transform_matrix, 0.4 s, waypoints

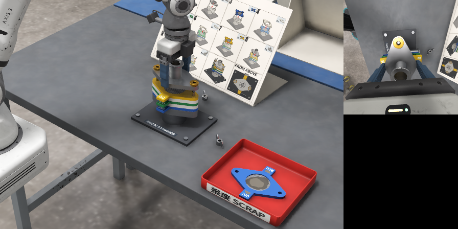R 459 -306 151, 0 0 -100, 100 -6 0, 83. Base. Camera -645 -1010 978, 68 44 -59, 56 -83 2
matrix: 0.057 0.998 -0.003 0.459 0.998 -0.057 0.001 -0.306 0.001 -0.003 -1.000 0.151; gripper: 0.083
base: 0.000 0.000 0.000

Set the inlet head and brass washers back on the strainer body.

matrix: 0.057 0.998 -0.002 0.458 0.998 -0.057 0.001 -0.306 0.001 -0.003 -1.000 0.145; gripper: 0.074
